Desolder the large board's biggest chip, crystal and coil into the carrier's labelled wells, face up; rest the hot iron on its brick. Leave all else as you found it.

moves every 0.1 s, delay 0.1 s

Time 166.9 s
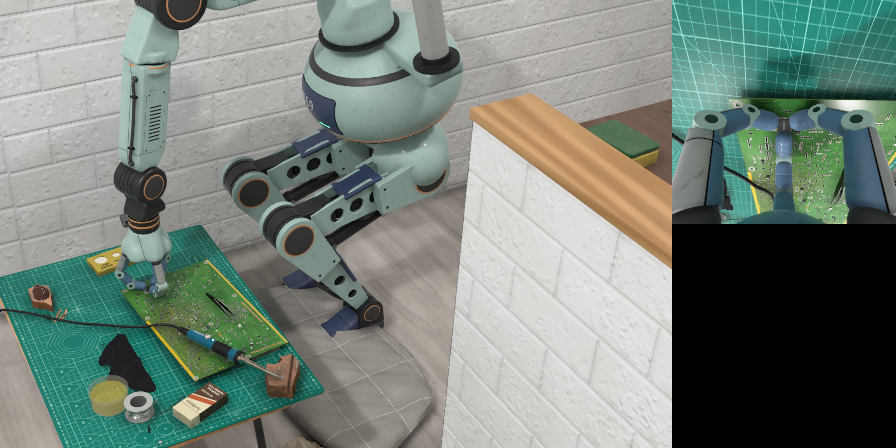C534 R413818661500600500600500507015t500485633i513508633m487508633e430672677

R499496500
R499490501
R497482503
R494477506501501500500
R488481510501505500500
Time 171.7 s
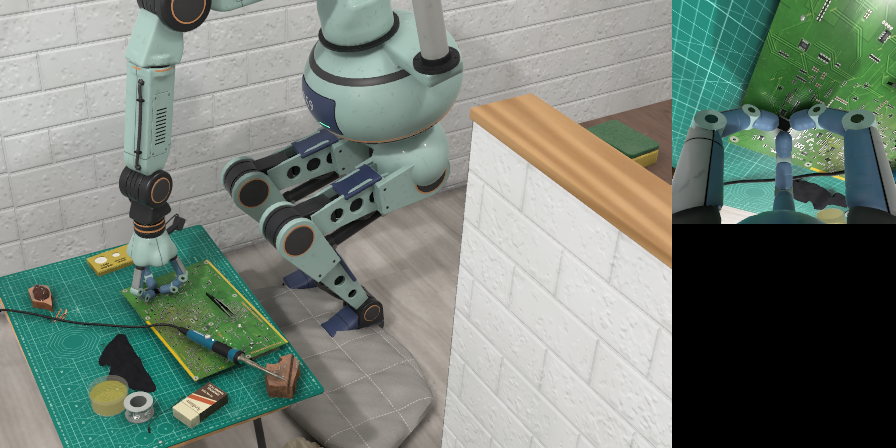C534 R416818657500600500551500414015t500485632i514508632m486508633e432672675

R496498500500511500500
R494500500500515499500
R493500500500517499500
R492500500500518500500
R492500500500519500500
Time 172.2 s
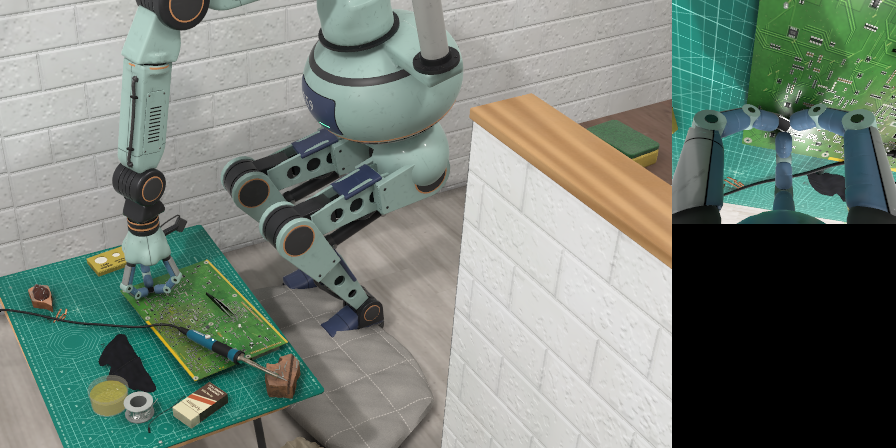C534 R413817657501600500528500404015t500485632i514508632m486508633e432671676

R493500500500518500500
R493500500500518500500
R492500500500518500500
R492500500500518500500
R493500500500519500500
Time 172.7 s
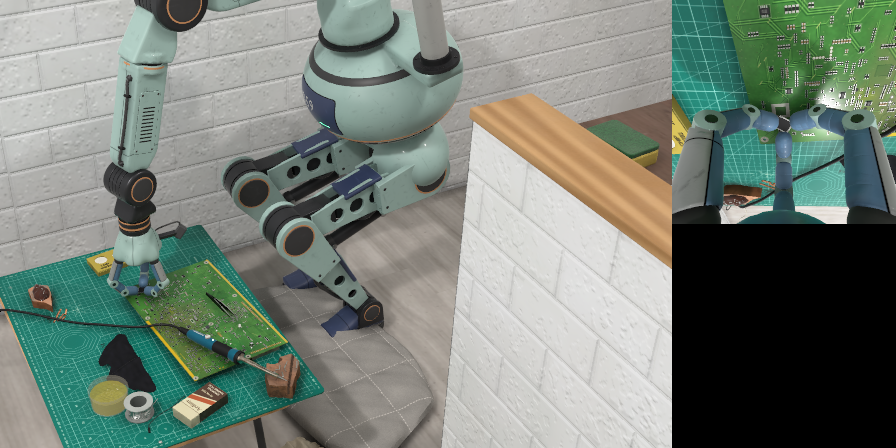C534 R409817657500600500494500400015t500485632i514508632m486508633e431672677

R493500500500519500500
R492500500500518501500
R492500500500518501500
R493500501500518500500
R493500501500518500500
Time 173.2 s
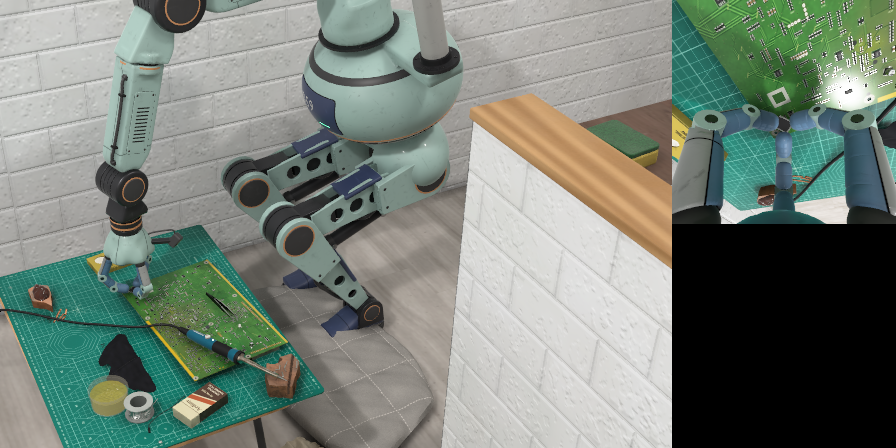C534 R405817657500600500460500408015t500485632i514508632m486508633e430673678

R493500500499518500500
R492500500499519500500
R492500500500519500500
R493500500500518500500
R493500500500516500500
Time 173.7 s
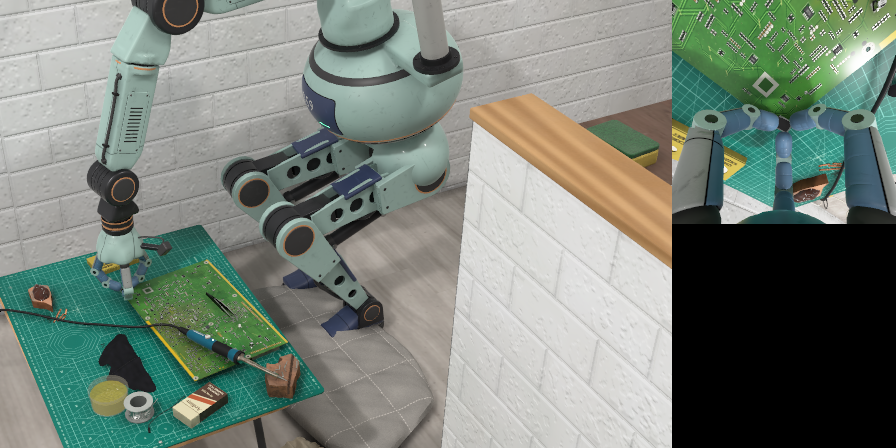C534 R401817657500600500430500428015t500485632i514508632m486508633e429675680

R494500500500514500500
R496500500500510500500
R498500500500506500500
R499500500500503500500
R499500500500502500500
